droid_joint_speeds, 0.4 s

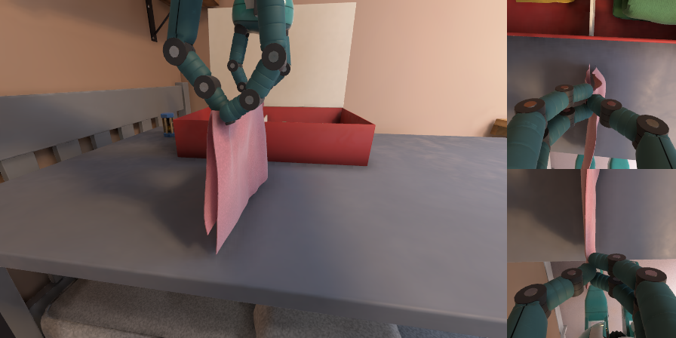R joints 120 34 -71 106 -80 89 9, 385 64 944, -1 7 -100, -2 -100 -7, 0, tips 0 -4 142, 12 5 144, -12 5 144. L joints 112 38 -64 72 -94 103 -32, 582 61 944, 2 7 -100, -1 -100 -7, 0, tips 0 4 142, 12 -7 145, -12 -5 144. Torso joints 401. Base. Head 8 22. Camera 190 13 965, 92 13 -37, 14 -99 0

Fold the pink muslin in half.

[-0.14, 0.19, 0.03, 0.23, -0.10, -0.14, -0.02, 1.00, 0.000, 0.000, 0.000, 0.000, 0.000, 0.000, 0.000, 0.000, 0.000, 0.03, -0.11, -0.09, 0.00, -0.10, 0.00, 0.10, 1.00, 0.000, 0.000, 0.000, 0.000, 0.000, 0.000, 0.000, 0.000, 0.000, 0.000, 0.000, 0.000, 0.000, 0.00, 0.00]
